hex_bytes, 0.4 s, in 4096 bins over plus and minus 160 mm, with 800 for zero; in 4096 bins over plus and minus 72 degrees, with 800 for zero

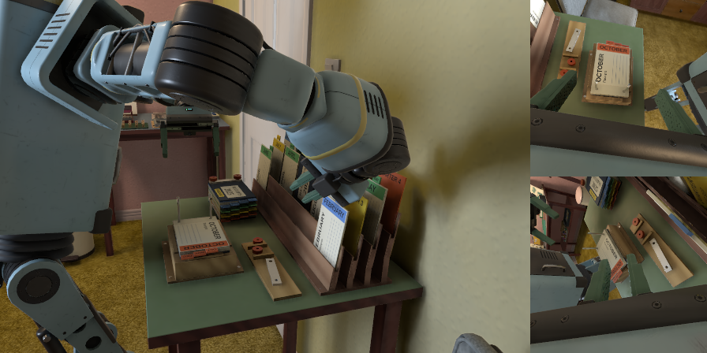R 77 265 725, -50 59 63, 70 71 -11, 24. L -173 245 935, 15 67 -73, -98 0 -20, 110. Base. Camera 470, 1 31 95, 100 -2 0

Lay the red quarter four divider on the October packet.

A048A66956EC70C6F1C7C800800800800800800000800800800
